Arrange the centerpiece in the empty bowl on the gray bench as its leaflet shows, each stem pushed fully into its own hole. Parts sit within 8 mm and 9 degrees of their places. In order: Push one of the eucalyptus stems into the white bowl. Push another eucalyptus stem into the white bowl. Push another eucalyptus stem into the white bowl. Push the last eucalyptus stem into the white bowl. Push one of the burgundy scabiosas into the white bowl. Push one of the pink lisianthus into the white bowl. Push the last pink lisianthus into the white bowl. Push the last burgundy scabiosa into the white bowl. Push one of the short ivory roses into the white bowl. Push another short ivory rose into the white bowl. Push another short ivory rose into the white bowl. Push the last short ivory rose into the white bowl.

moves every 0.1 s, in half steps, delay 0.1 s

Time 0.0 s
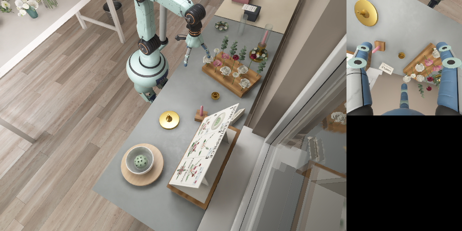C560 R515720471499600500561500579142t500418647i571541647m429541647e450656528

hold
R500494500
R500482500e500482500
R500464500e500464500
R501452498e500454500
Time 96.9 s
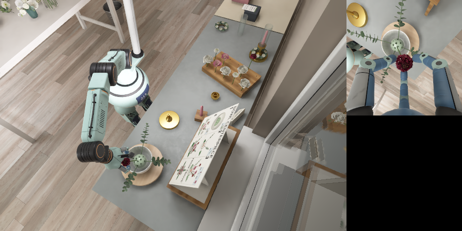C560 R430738324520597516458523412040t500472646i525514646m476513646e415674401

R498504496
hold
hold
hold
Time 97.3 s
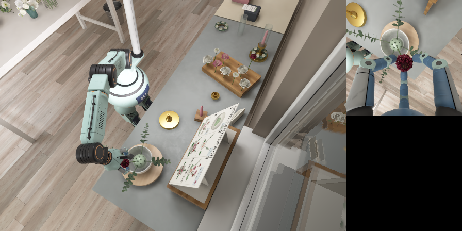C560 R430738324520597516457523413040t500472646i525514646m476513646e415675400

Rm507496497
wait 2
R502508504
R501516508497500500500
R501516508
R503514507497500500500
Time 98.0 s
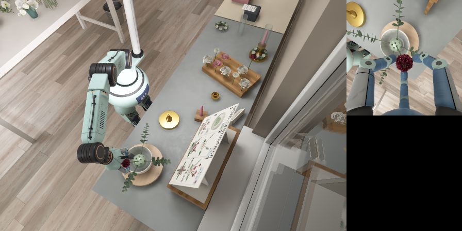C560 R430740324520597515457523412040t500472646i525514646m476513646e415673401

R502514504
R501514506
R499514504
R499514504
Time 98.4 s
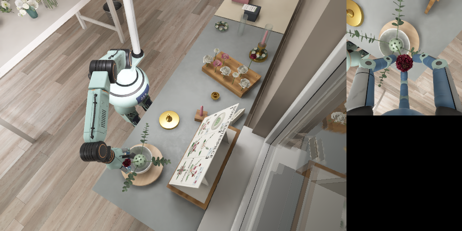C560 R430744326520597514457522412040t500472646i525514646m476513646e416671403

R502514504
R501514506
R501514506
R501514506
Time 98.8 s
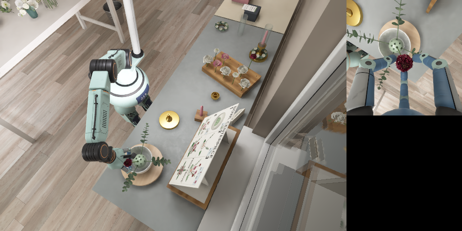C560 R430747327520597514457522412040t500472646i525514646m476513646e416670403

R502514504t501509497i488491495m506496498
R500510503
R500508503
R500508503
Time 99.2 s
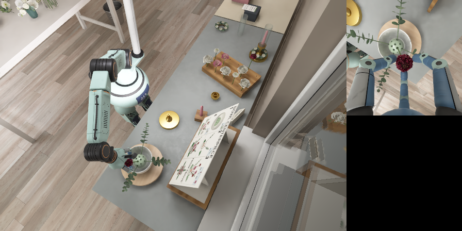C560 R431749328520597514457522412040t500472646i525514646m476513646e416670404

hold
Rt501509497i490492496
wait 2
Rt500504499i495496498m503498499
Rt500499500i499500500m500499500
Rt500498500i502501500m498501500
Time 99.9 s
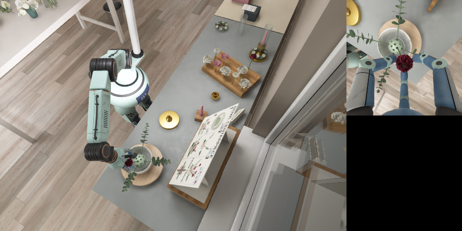C560 R431750328520597514457521412040t500472646i526514646m476514646e416670404

Rt500496500i503502500m496502500
Rt500496500i504502500m496503500
Rt500496500i502501500m496502500
Rt500497500i502501500m497502500
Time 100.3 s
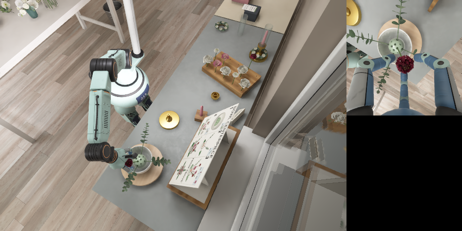C560 R431750328520597514457522412048t500468646i529516646m473515646e416670404

hold
Rt500498501m498501501
hold
hold
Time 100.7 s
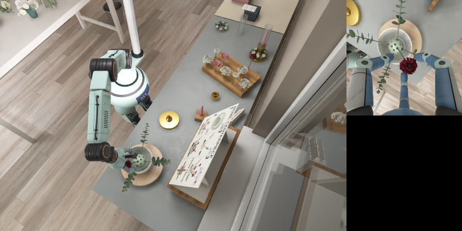C560 R431750328520597514457522412054t500465647i530517646m470517646e416670404

R500490497
R496478495t500494500i505503501m495503500
R494468491t500493500i507504501m494504500
R497462493
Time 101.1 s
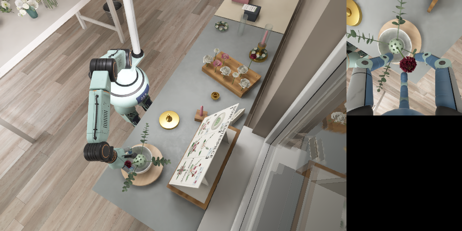C560 R430747327520597514457521412060t500461647i533519647m467519647e416670404

R512460514i503502500
R531460539
R547456565
R558456581500498503500
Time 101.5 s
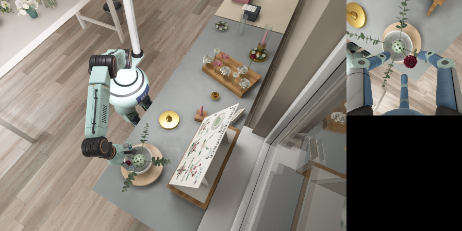C560 R434738332520597514457521412069t500458647i537521647m463521647e419662411

R565460591499498504500
R571464597498498503500
R573466601
R572470603499498502500
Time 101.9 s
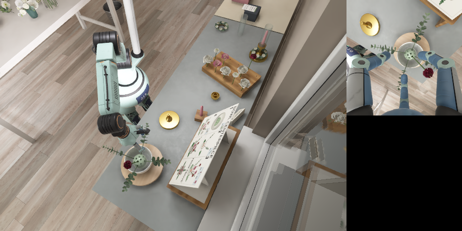C560 R447730350517598512458519411069t500458647i537521647m463521647e423650426

R573474601498498503500
R574478602
R574482602500498503500
R574486602499498504500
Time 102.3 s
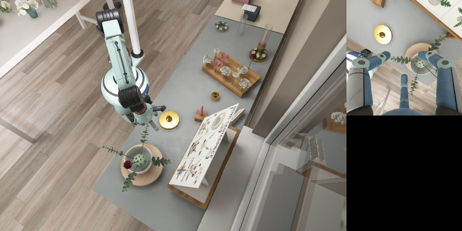C560 R463725373515598510458516410069t500457647i537521647m463521647e426641446

R573488601498498503500
R574492602499498502500
R574494602499498502500
R574498602499498502500
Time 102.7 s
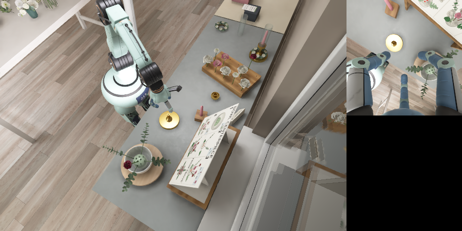C560 R479722395512599508459512410069t500457647i537521647m463521647e425637460

R578502605500498503500
R576504603500500503500
R576506601499500502500
R576510601499498502500
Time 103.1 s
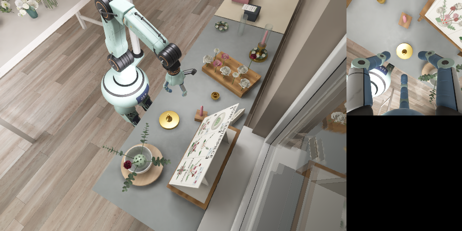C560 R495722418508599506460509409069t500457647i537521647m463521647e425636466

R576514603499498502500
R576516603500498503500
R577518602500498503500
R576524601499498502500
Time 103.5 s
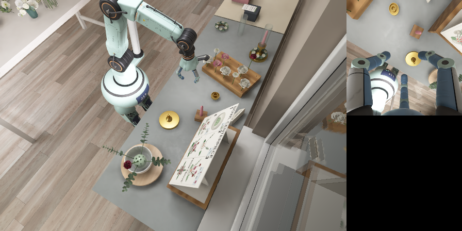C560 R511725441506600504461506408069t500457647i537521647m463521647e430637468

R576526601499498502500
R577528602500498503500
R577532599
R575534598499498502500
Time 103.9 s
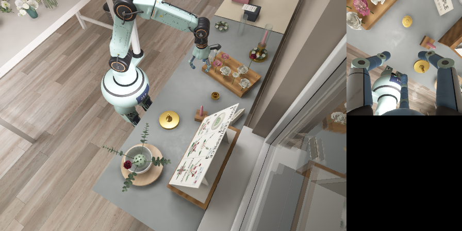C560 R527730463503600502462503408069t500457647i537521647m463521647e443641470

R574538599
R574540599499500502500
R574544597
R574548597500498500500
